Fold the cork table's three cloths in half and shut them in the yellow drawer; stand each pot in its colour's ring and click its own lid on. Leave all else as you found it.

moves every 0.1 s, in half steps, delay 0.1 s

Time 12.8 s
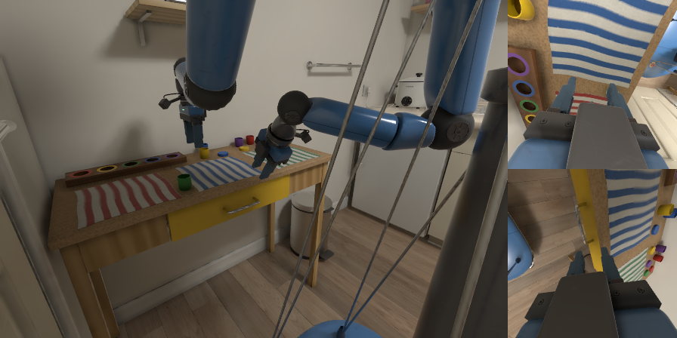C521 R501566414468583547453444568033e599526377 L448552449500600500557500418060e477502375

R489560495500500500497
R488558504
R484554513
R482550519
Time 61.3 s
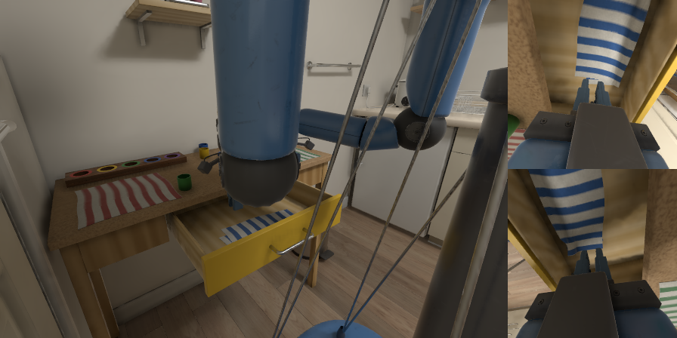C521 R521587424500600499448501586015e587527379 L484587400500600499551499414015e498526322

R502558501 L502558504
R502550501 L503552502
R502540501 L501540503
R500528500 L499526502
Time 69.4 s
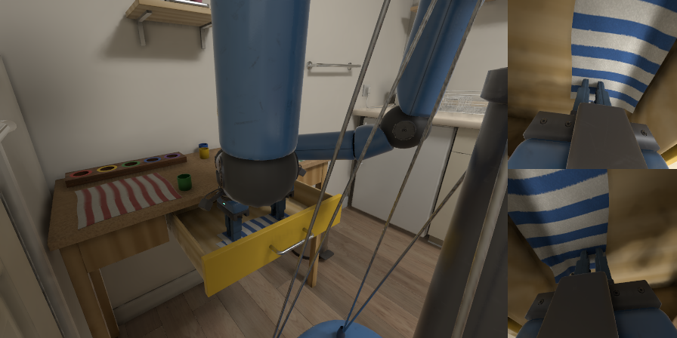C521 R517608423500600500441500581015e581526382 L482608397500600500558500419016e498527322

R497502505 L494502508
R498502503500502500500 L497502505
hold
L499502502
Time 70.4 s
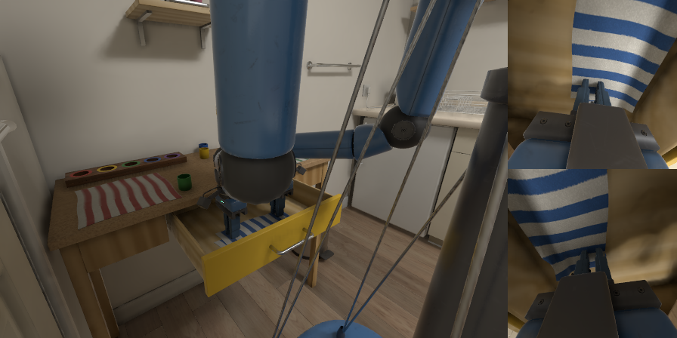C521 R516606424500600500443500582015e582526382 L481607398500600500557500418015e498526323

R504456498 L495486504507502505500
R507458497498500499512 L491492506510500507500
R508460496 L488496511515500510500
R509460497500500500519 L486500513518500512496
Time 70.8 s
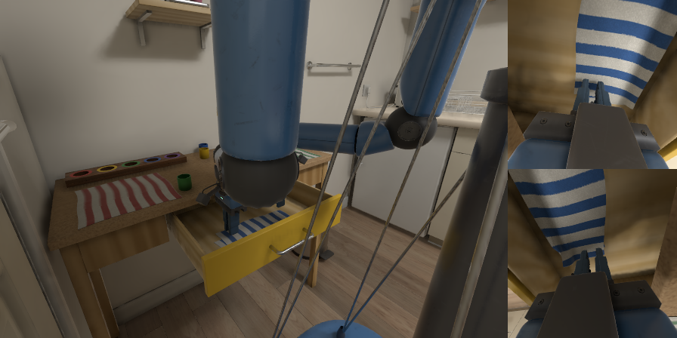C521 R517596423500600500443500582015e584527381 L480604399498600504557505418013e498527321

R512462496 L485502514520500514500
R513462495500500500524 L485502514520500514500
R512462494 L486502513518500512500
R511462495499500497506 L486502513518500512493
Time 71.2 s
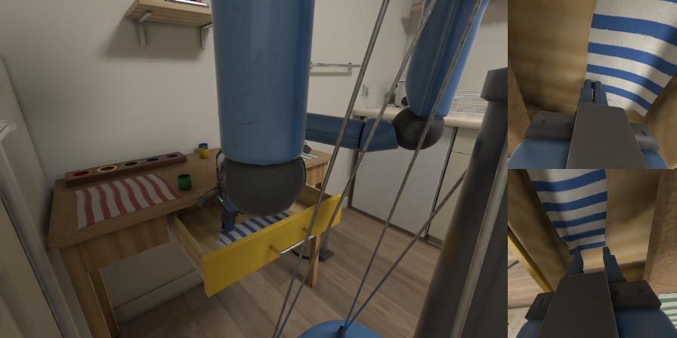C521 R519587423499600500443500582041e587527379 L477605402488598518555522420007e499527315

R511466495 L486502513518500512500
R509470497500500500503 L488502511515500510500
R508478496 L493500507512500508500
R505484496 L494500505508500506500
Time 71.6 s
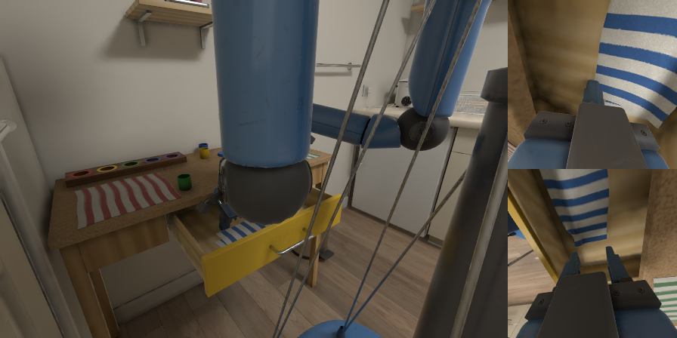C521 R522579421500600500443500582050e588527378 L474605404479593530553537423000e500526312

R503490499 L496500502505500503500
hold
L500500500
hold
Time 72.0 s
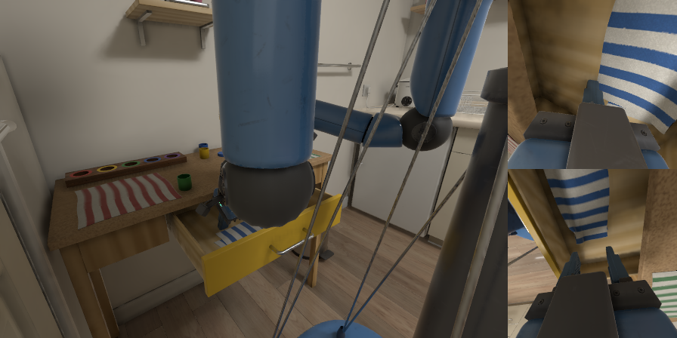C521 R523577421500600500443500582050e589527377 L473605405477591534552541425000e500526310

hold
L501502498
L501504498
L502508497
L502510497
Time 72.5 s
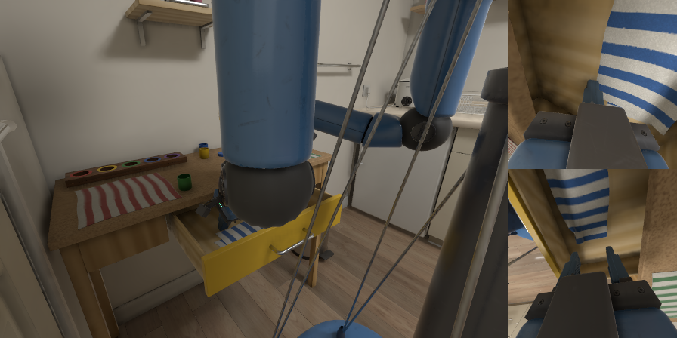C521 R522577421500600500443500582050e589527377 L473606405477591534552541425000e500526310

L502508497
L501504498
hold
hold
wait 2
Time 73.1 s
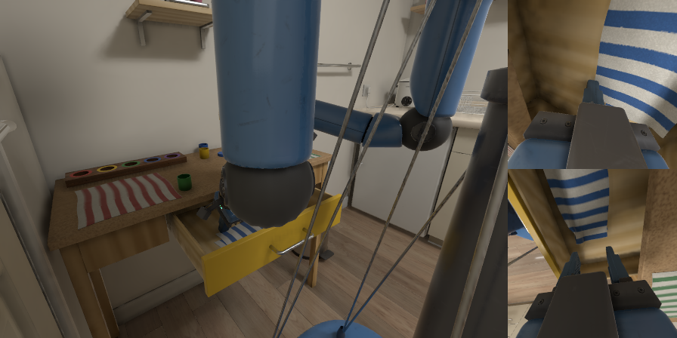C521 R522577421500600500443500582050e589527377 L473607404477591534551542425000e500526310

hold
L501504498
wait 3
L501502498
hold
L499504494500498500500
L500504490
L501504488498496499500
L500504490
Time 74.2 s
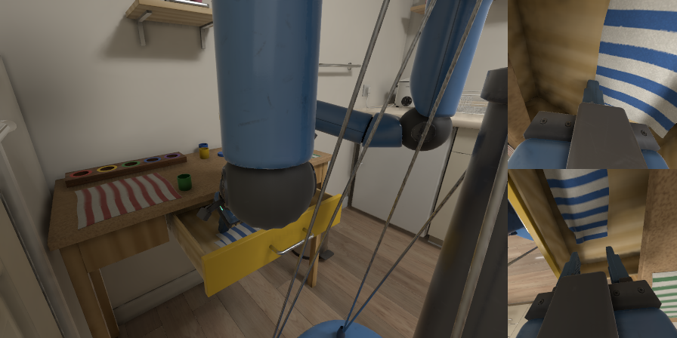C521 R523577421500600500443500582050e589527377 L473607404476591534552542426000e500526310

L500506490498496499500
L501506488
L499506487499496502500
L499506487499496502500
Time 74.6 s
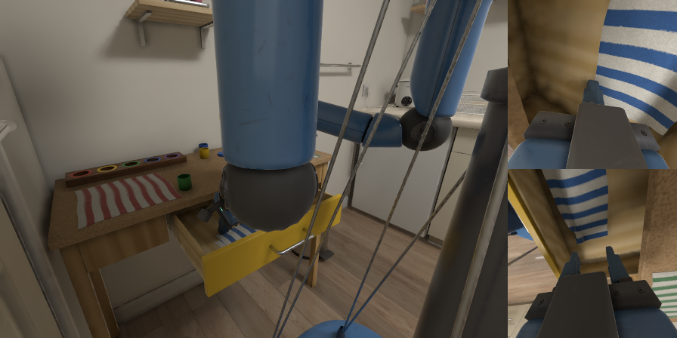C521 R523577421500600500443500582050e589527377 L473607402475591534554542427000e500526309

L499506487498496499500
L499506487498496499500
L499506487498496499500
L501506488498496499500
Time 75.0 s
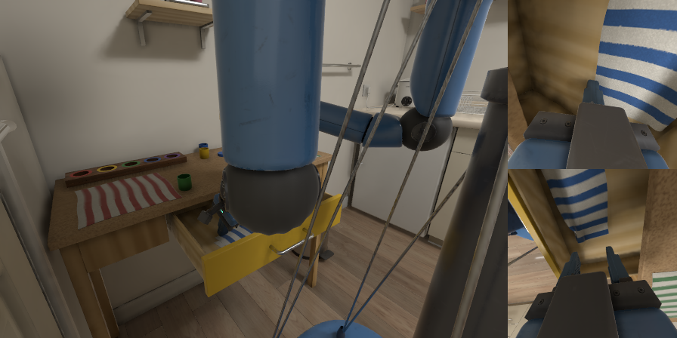C521 R523577421500600500443500582050e589527377 L473607400474591533556542429000e501526307

L501506488
L499506487497496501500
L499506487
L499506487498496499500
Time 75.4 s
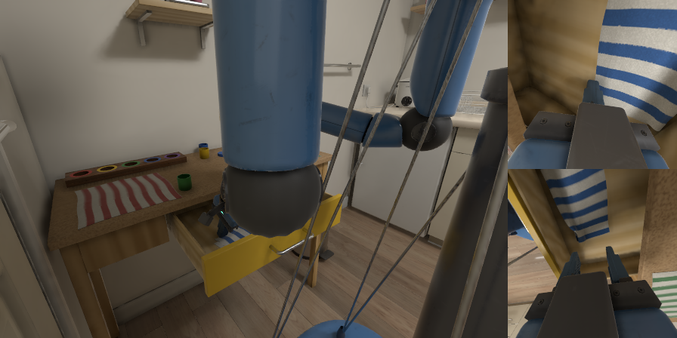C521 R523577421500600500443500582050e589527377 L473607399473591532558542430000e501526306

L499506487498496499500
L500506490
L500506493
hold
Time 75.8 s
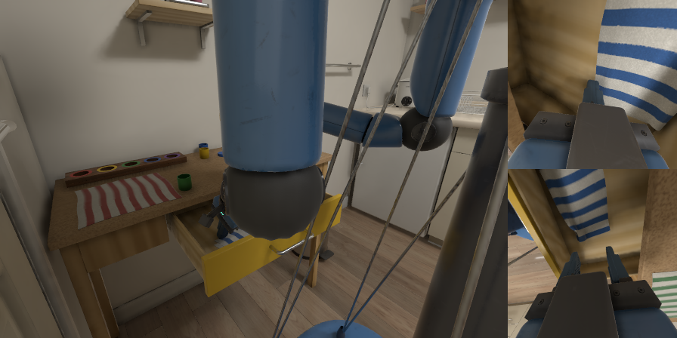C521 R523577421500600500443500582050e589527377 L473607397473591531559542431000e501526305

hold
L501486496
L503470492498498499510
L507450493493502495508
L513436492487506491517
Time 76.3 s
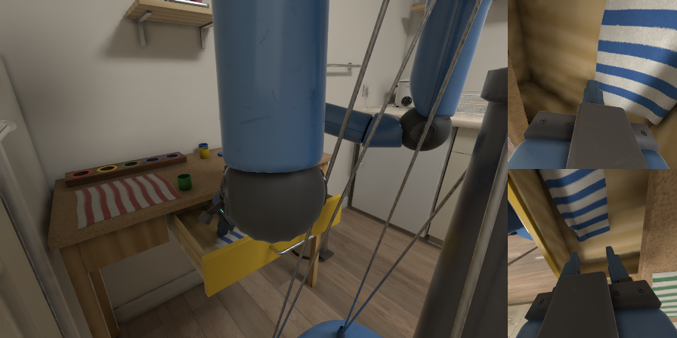C521 R522577421500600500443500582050e589527377 L473604396473591531560541431000e501526303

L518428495483508486500
L521428495478508482526
L519434496478508482500
L517442497480508484524
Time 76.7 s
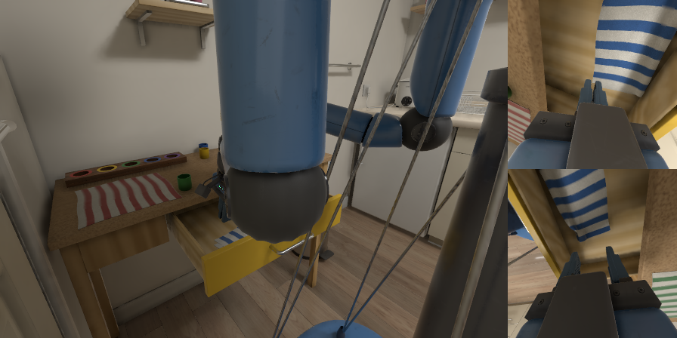C521 R522577421500600500443500582050e589527377 L477589394484597520559526424006e501526304

L514454497484506489500
L509466497488504492500
L506482499493502495500
hold
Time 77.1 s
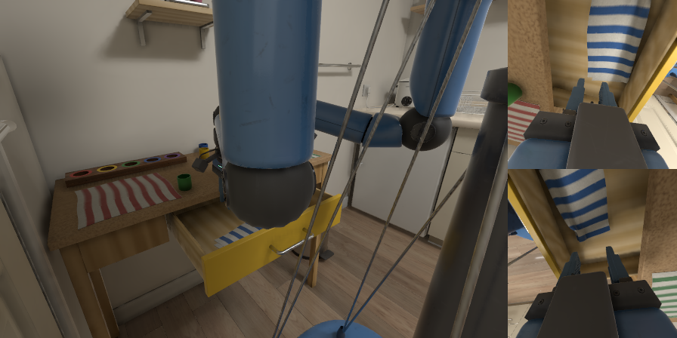C521 R522577421500600500443500582050e589527377 L480578394493599509557511419030e500526310

hold
hold
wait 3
L499500502
hold
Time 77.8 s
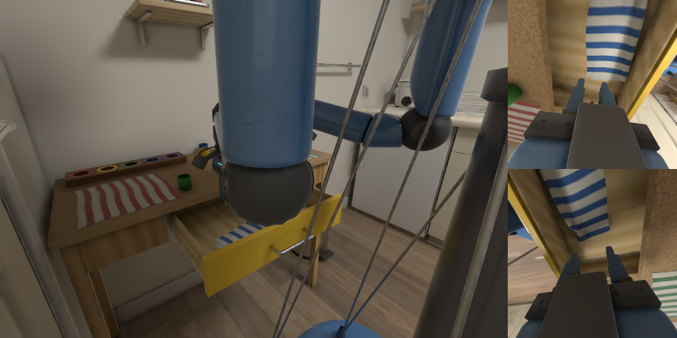C521 R522577421500600500443500582050e589527377 L480578394494600508557510419030e500526311

L500500500
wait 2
R490488510 L495486511497500498504
R480474522 L490470525493502493511
R467464538 L482460541490502490500
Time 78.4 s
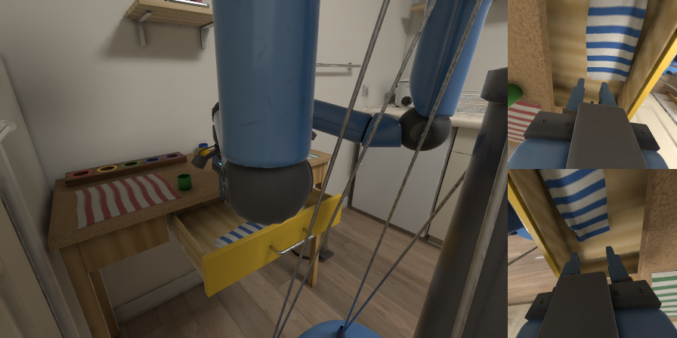C521 R522576422500600500443500582050e588527378 L480577395495600507557509419030e500527313

R456462553500500500503 L473460554488502492514
R451470564 L463470564493500495500
R451484568500500500504 L457484570497500498504
R450492570 L453492572
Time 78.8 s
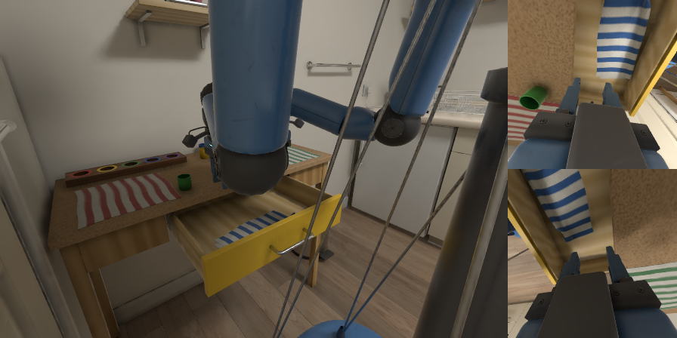C521 R513569433500600500443500582053e576525387 L474569406500600500557500418044e495526330

R448496571 L452494574500500500504
R448498571 L453496575
R448498571500500500504 L452498576502500501504
R448496571 L452498576
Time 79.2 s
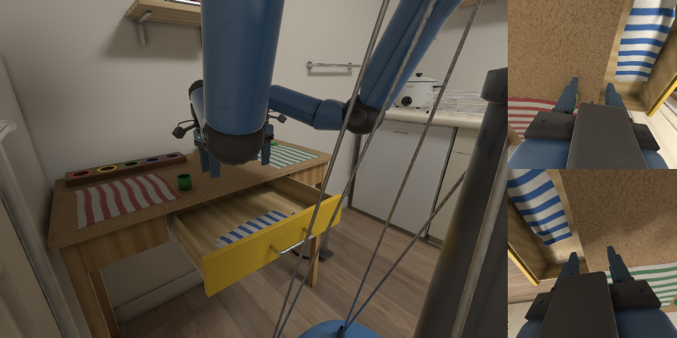C521 R501568449500600499443501582054e563521399 L463568422501600499556499417052e488520348

R448496571 L452496574
R453498568 L456496567
R459498559 L462498559502500501504
R468496543 L471498546
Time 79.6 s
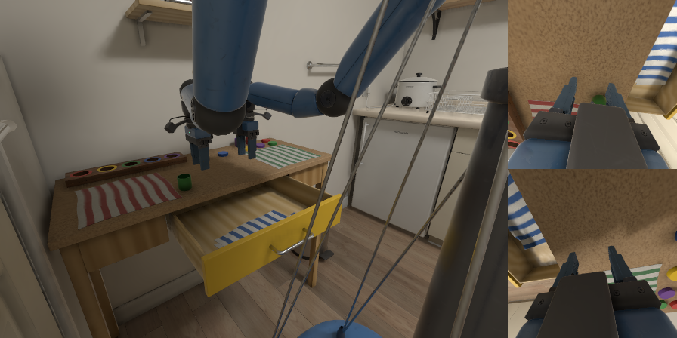C521 R490568465501600499443501582058e550511412 L453567439501600499556499417056e481511364

R478496531502502501503 L480496532
R490498515 L489496516
R498498503
L501500498
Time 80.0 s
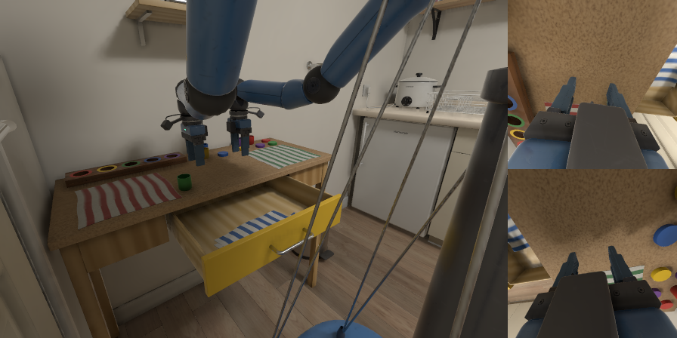C521 R485567472500600499444501583058e544504418 L448567446501600500556500417060e477505372

hold
hold
hold
B500498500
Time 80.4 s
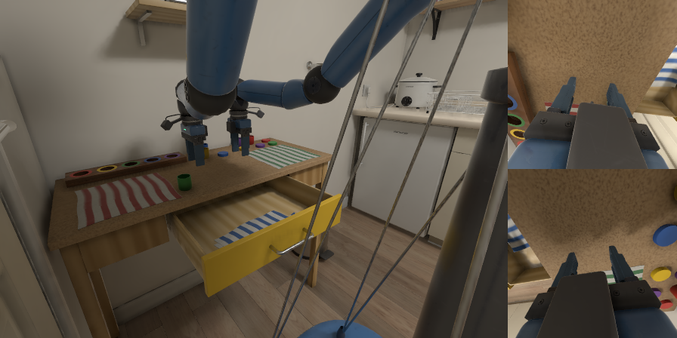C521 R485567472500600500444500583061e544505418 L448567446500600500556500417060e477505372

B500491500
B500480500
B500469500
B500460500
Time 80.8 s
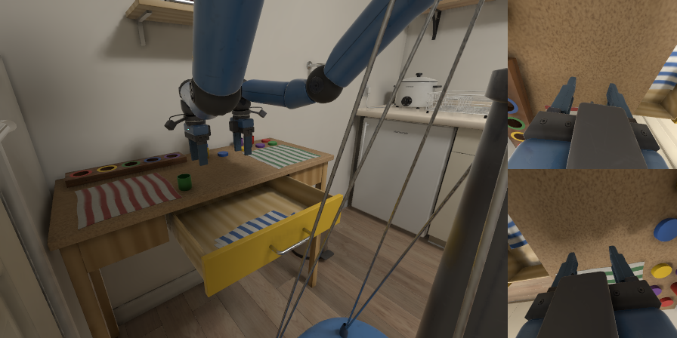C521 R489567474501600500444500583061e547505420 L452567449501600500556500417060e481505374

L507498505 B500453500
B500447501
B500443501
B500440501
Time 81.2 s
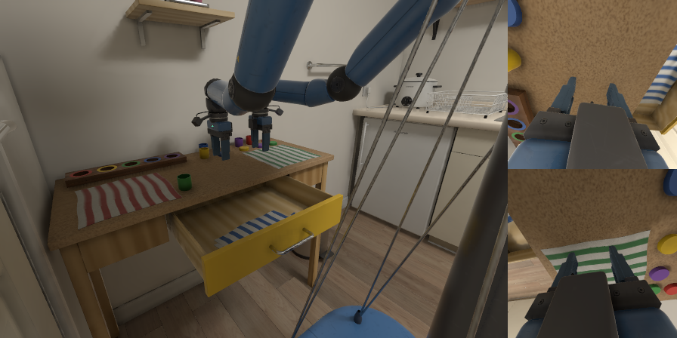C521 R508567487500600500444500583061e564505432 L471567462500600500557500417060e497505386

B500439500
B501440500
B501442501
B500446501
